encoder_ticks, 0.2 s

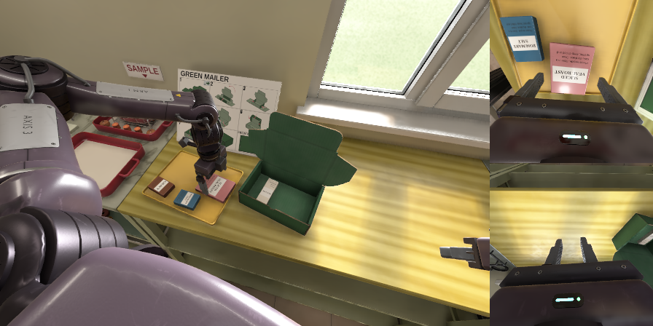R joints 114 77 -103 129 -78 0 122, 439 -271 1059, 33 12 -94, -34 94 0, 35. L joints 112 65 -130 109 -68 2 44, 427 337 919, 0 0 -100, 100 6 0, 108. Torso joints 767. Base. Head 30 49. Camera 123 39 1475, 57 33 -75, 50 -87 0
3342,2928,880,3511,1166,2047,3433,35,3318,2787,574,3285,1271,2073,2551,108,767,0,0,2048,2388,2603

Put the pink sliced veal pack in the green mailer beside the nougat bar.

3342,2927,880,3510,1166,2047,3433,35,3257,2792,607,3274,1284,2046,2542,108,767,0,0,2048,2387,2603
